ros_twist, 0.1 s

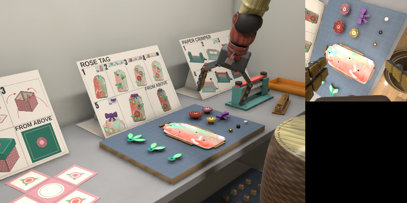R 473 -101 170, 33 -3 -94, -85 -44 -29, 132. Camera -247 859 582, 70 -63 -34, -67 -74 -1

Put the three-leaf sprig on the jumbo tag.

twist: {linear: {x: 0.164, y: 0.163, z: 0.003}, angular: {x: -0.59, y: -0.37, z: 1.21}}
gripper: {position: 0.132}
